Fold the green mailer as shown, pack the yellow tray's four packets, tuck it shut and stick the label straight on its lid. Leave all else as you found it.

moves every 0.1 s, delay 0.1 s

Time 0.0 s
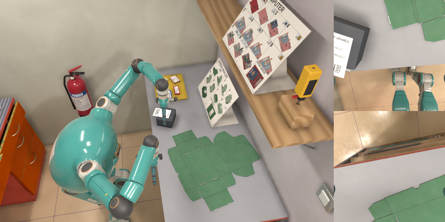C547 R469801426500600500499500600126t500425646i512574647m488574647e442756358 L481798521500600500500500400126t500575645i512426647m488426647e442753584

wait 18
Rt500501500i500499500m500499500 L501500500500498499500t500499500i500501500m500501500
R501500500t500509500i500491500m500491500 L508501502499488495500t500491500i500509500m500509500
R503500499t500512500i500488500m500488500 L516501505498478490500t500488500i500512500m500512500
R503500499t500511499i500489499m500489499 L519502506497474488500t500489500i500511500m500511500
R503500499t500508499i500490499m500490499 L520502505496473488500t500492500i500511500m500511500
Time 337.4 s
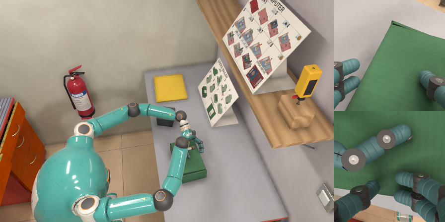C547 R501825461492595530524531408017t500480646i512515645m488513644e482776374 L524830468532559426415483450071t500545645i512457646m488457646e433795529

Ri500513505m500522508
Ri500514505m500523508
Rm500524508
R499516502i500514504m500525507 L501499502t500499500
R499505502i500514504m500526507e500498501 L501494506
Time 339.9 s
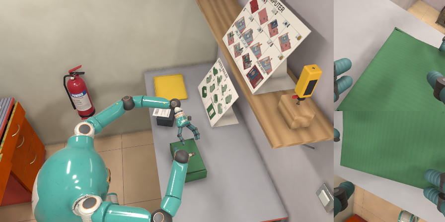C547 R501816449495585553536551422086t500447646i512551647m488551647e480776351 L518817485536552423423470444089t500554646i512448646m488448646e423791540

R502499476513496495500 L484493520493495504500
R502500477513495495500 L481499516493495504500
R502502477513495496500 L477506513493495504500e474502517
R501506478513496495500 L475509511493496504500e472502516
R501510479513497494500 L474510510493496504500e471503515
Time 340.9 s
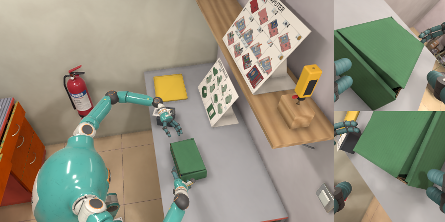C547 R502821427500553585557570457090t500446646i512553647m488553647e462790314 L495821499544537418440445443090t500554646i512448646m488447646e395794557

R498522501513498493500 L483521490492496504500
R498524505513499493500 L483522489492497504500
R499521505512499493500 L485519490493497504500
R499514503507499495500 L491512494
L497504498
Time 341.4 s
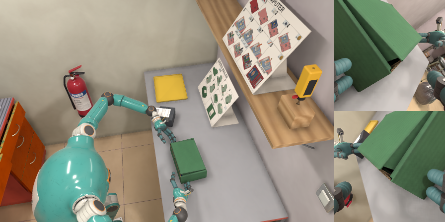C547 R502832427503530595569569476090t500446646i512553647m488553647e457806310 L485833493547530417449432447090t500554646i512448646m488447646e387799559

hold
hold
R500501509 L502502491
R499503517 L505503483499499500500
R498502516 L505502484
R498501510 L503501491
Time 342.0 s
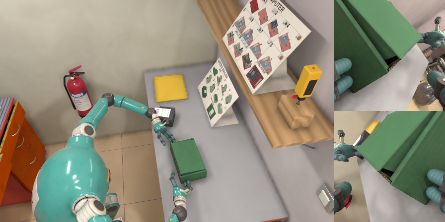C547 R502833431503529596569568477090t500446646i512553647m488553647e459809313 L486834490547529417450432447090t500554646i512448646m488447646e388801559

L501500496
R499500502 L500500497
hold
Ri500499500 L500500498500501500500
Rm500499500
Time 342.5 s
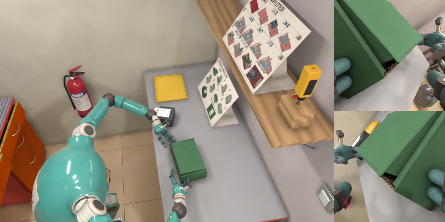C547 R501833433504530595569568476091t500446646i512554647m488554647e460808314 L486834488548529417450432447091t500554646i512446646m488446646e388801559

Li500501501m500501501e502497500
R499500503 L500500496
R499499505501499501500i500499500m500499500 L501499495499501501500
R501492505500499506500 L503493496498501506500m500502501
R503485505498499511500i500497500m500497501 L506485497496501511500i500503501
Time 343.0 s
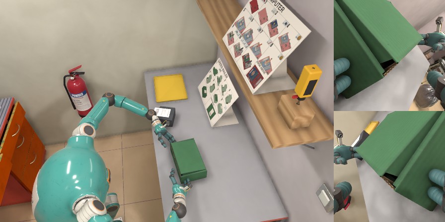C547 R501833433504530595569568476091t500446646i512554646m488554646e461808314 L486833487548530418450432446092t500554646i512445647m488445647e389799559

R504481505497499513500m500495501 L507481498495501512500m500505500
R505481505497499514500i500495501m500494501 L507481499495501513500i500505500
R506482505498499514500i500494501m500493501 L508482499495501513500i500506500m500507500
R507483505498499514500i500493501m500492501 L509482499495501513500
R508483506498499514500 L510483499495501513500i500506501m500507501
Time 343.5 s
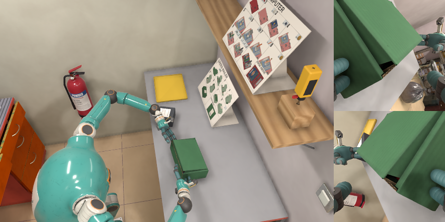C547 R505824435497535593552581471093t500446646i512556646m488556646e465800318 L490825488541536416468419450092t500554646i512445646m488445646e395792557

R508485506498499513500i500493501m500492501 L510484499495501512500i500506501
R504490505499499508500i500493501m500492501 L507490498496501507500m500507501
Ri500493501m500491501 Li500507501
Ri500493501 L500498495m500508501
R497499503502499501500i500493501 Li500507501
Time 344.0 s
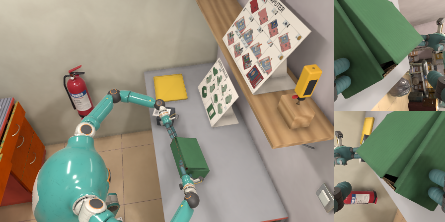C547 R508819435491539592538587467092t500446646i512554646m488555646e469797322 L494819489535539415483413454092t500554646i512446646m488445646e400789555

hold
Ri500493501m500491502 Li500507501m500508501
R498498505502499501500 L501498496498501500500i500507501
R502494506500499506500i500493501 L505494497496501505500m500508501
R507489507499499511500i500493501m500491501e508495513 L510489498495501510500
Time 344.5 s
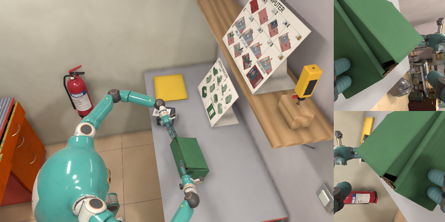C547 R509818435490539592536587467091t500446646i512553647m488554647e469797322 L494819489534539415484413454091t500554646i512446647m488446646e400789555

R510487507499499513500 L513487498494501512500i500507500
R510488508499499514500 L513487498494501512500i500507500m500508501
R510489508499499514500 L513489498494501512500
R511490508498499513500m500491500 L514489498494501512500m500508501
R512491509498500513500 L515490498494501512500i500507501
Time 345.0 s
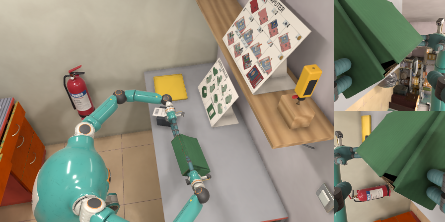C547 R515812437480541589515591462090t500446646i512552647m488553647e474794331 L500813491525541412505409459090t500554646i512447646m488447646e410787550

R512492509499500514500i500495500 L516491499494500512500
R512493509499500514500 L516492499494500512500
R511494509499500513500 L515493498494500511500
R506496508500499509500i500496501m500493501 L509496496496500507500i500506501
Ri500497501
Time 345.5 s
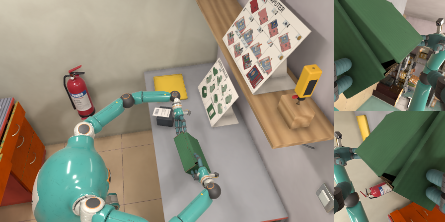C547 R523809439471541587494590456089t500446646i512551647m488552646e479792343 L508810493515540410526410464090t500554646i512448647m488447647e423786540

R497498505 L501498495
hold
hold
hold
R488502502504500495500 L492501492499500493500e485500513
R479504499506500488500i500497500 L482504489501500487500e472498524
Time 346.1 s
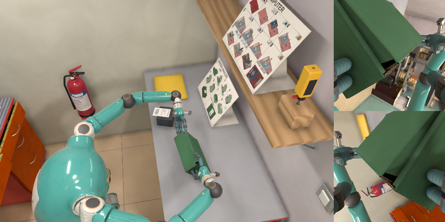C547 R523809439470540587493589456090t500446646i512552647m488553647e480792345 L508810493515541410527411464090t500554646i512447647m488447647e424786539

R475506498507500486500m500493500 L478507488501501485500
R476507499507500486500 L479508489501501485500
R477509499507499486500 L480509489502500485500i500505500
R477510499506499486500m500492501 L480509489502501485500
R477511498506499486500 L480511489502501485500
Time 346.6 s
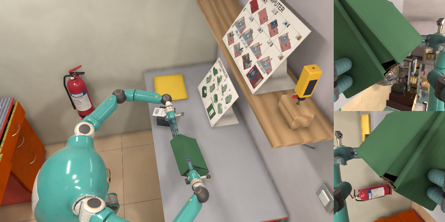C547 R512813436481541589517591462091t500446646i512553646m488554646e473793329 L497814490526541412504409458090t500554646i512448647m488447647e408786551

R478512498507499487500 L481512489502501485500
R479513499507499487500i500496501e488506482 L482513490502501485500
R479514499506499486500m500491501 L482514490502501484500i500505501
R480515499506499486500 L483515491502501485500
R481516500506499486500 L484515491502502485500
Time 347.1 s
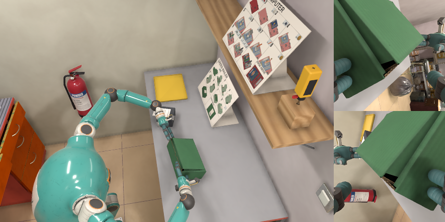C547 R502820434492538592541585468091t500446646i512553646m488554646e466795318 L487821487537539415479415452090t500554646i512447646m488447647e394788557

R482517500506499486500i500496501 L485517491502502485500
R483516500506498487500 L486517491502502486500i500505501e487510503
R487513501505498490500 L490514492501502489500
R491509502504499493500m500490502 L494510493500502492500
R493507503504499495500 L496508494499502494500
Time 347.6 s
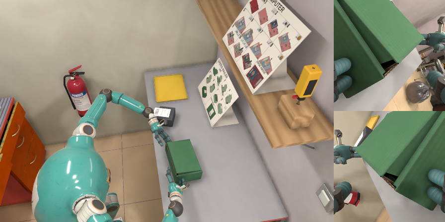C547 R495829432501533594562574473091t500446646i512554646m488554646e459800311 L480829486545534417459426447090t500554646i512447647m488447647e385792560

R494507503503498496500 L496507494499502495500
R494507503503498496500m500490501 L495507493500502495500
R494506502503499495500i500496501 L495506495500502494500
R496502497 L495502502
R500497490 L496498508
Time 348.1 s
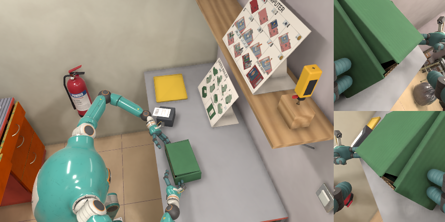C547 R493833431504531595569568475090t500446646i512552647m488553647e457804310 L478834485549531418451432445090t500554646i512447647m488448647e382796560

R503493487i500499500 L496493512
R504491487501499500500i500502499m500503499 L497489513i500498500m500497500
R502493493i500503499m500507499 L498492508i500496499m500494499
R501497498m500507499 L499498503m500494499
hold
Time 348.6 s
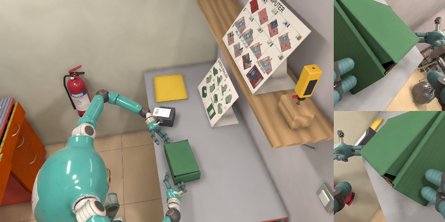C547 R494830426503529596569568477087t500445646i512551647m488548647e454804306 L476830490547529417450432447087t500554646i512450647m488451647e379794561

R500500500i500501500m500503500 Lm500498500
R498498500499500501500t500507500i500496500m500496500 L499499500501500501500t500493500i500504500m500504500
R493487502493500505500t500514500i500488500m500488500 L493494500504499508500t500486500i500512500m500512500
R488475504485501508500t500512500i500488500e509454504 L487488500507498515500t500488500i500512500m500512500
R486470503482502509500i500488500m500488500e509452508 L484485501509497517500i500512500m500512500
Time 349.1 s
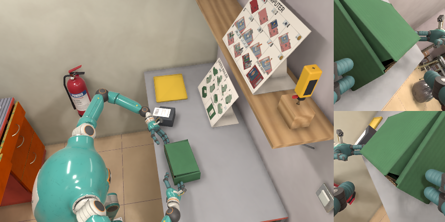C547 R493829426502531595568569476084t500449646i512550647m488550647e455798307 L475830491547532417451431446084t500550646i512450647m488450647e379791561

R488472505482503510500t500503500i500488500m500488500 L483486501509496518500t500497500i500512500m500512500
R495481515481504510500t500503500i500489500m500489500 L483486501510496518500t500497500i500512500m500512500
R503492527481504509500t500509500i500495500m500495500 L485486501510495517500t500491500i500505500m500505500
R507496533482505509500t500504500i500499500m500499500 L485487501510494518500t500489500i500505500m500505500
R507496535482506508500t500506499i500494499m500494499 L484486500510494518500t500495499i500505499m500505499
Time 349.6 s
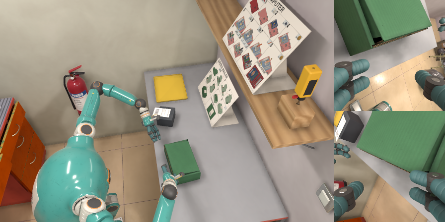C547 R488817433498563577552567447052t500462646i512531647m488531647e465782317 L465822491536562430481432429052t500538646i512469647m488469647e375776560

R505497534481507507500i500497500m500498500 L484486500511493517500t500498500i500503500m500503500
R503499533481507507500t500507499i500496499m500496499 L484487500511493516500t500495499i500503499m500503499
R501502533482507506500t500514497i500491498m500490498 L485487500511493515500t500487497i500507498m500508498
R499506533481507505500t500502500i500499500m500499500 L485487500512492515500t500498500i500501500m500501500
R498507533481507505500t500497501i500503501m500503501 L484486499512492515500i500497501m500497501
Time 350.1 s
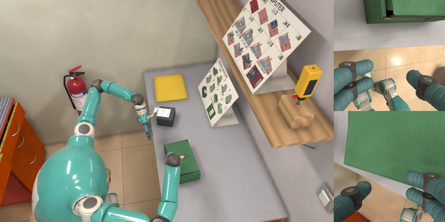C547 R491816449495584554537552423040t500470645i512527646m488527646e480777348 L457816493523583448507446416039t500529645i512473646m488474646e379770559

R498508531483507504500m500506501 L485487499511492513500e515489495
R498510518490504502500 L491493500507495508500
R499512506
R500514500500501500500i500501500
R500514499 L500500499500500500500
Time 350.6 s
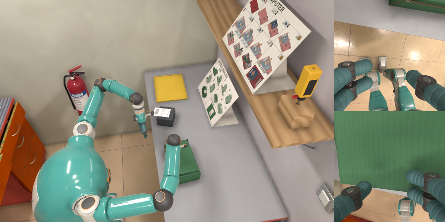C547 R491822462492595530525531408041t500470645i512528647m488529646e482774372 L450811493510594467527466410039t500528645i512472646m488472646e385767557

R500509500 L500500500
hold
hold
R500504500m500501501
R500507500
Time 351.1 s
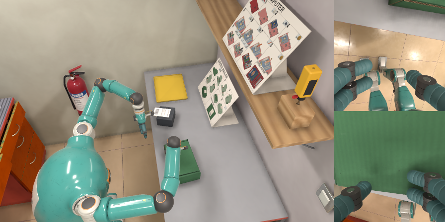C547 R491825462492595530524531408041t500470645i512529647m488528646e482776372 L450811493510594467527466410039t500528645i512472646m488472646e385767557

R500508500
R500507500m500502501e500499500
hold
hold
Rm500502500
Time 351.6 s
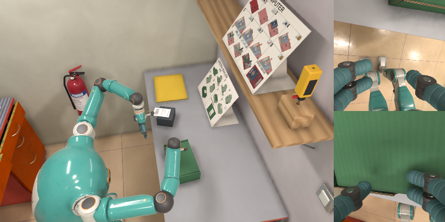C547 R491828462493595530524531408041t500470645i512528646m488528647e482776371 L450811493510594467527466410039t500528645i512472646m488472646e385767557

Ri500502501
R500499500
R500480499
R499462495m500501500
R495468476i500500499m500499500
R491484455i500499500m500499500
R491493446501499501500
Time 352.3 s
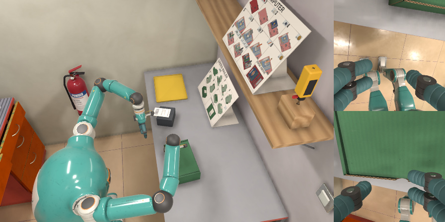C547 R489817457493595530524531408043t500470645i512530647m488530647e481771367 L450811493510594467527466410039t500528645i512472646m488472646e385767557

R491494445
R490495446501499501500
R489495446e481495447
R489495446500498501500e477494450
R490494446500498501500e473496451
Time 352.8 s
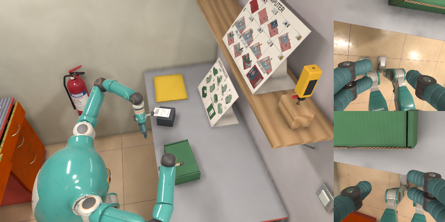C547 R483813427492594532525533409042t500470645i512529647m488529647e474769336 L450811493510594467527466410039t500528645i512472646m488472646e385767557

R490495445e468496452
R491495450500499500500
R494497469
R498499491
hold
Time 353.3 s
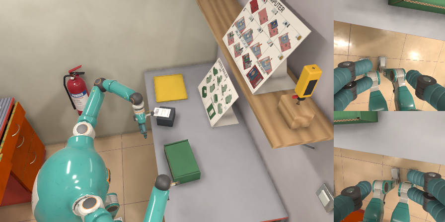C547 R477811402491594533527534410042t500470645i512529647m488529647e458767313 L450811493510594467527466410039t500528645i512472646m488472646e385767557

R501500501500500501500
R500500500
B500500501
B498499508
B495498520
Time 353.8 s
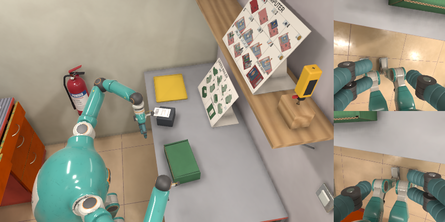C547 R477811402490594533527534410042t500470645i512529647m488529647e458767314 L450811493510594467527466410039t500528645i512472646m488472646e385767557

B492496535
B489494548
B486492558
B485491565
B484491570
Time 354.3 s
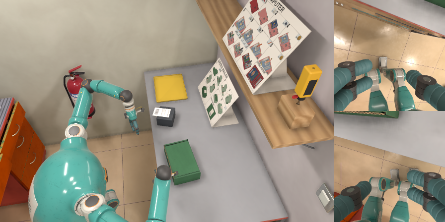C547 R475811413486594531538534414042t500470645i512529647m488529647e468767325 L437811500514594469538466414039t500528645i512472646m488472646e360767554

B484491570
B485492568
B486492563
B488493553
B490495542
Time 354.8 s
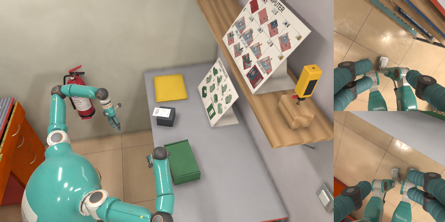C547 R466811435478594527559534427042t500470645i512529647m488529647e483767348 L406811509522594473559466427039t500528645i512472646m488472646e318767541

B493496530
B497498515
hold
hold
hold
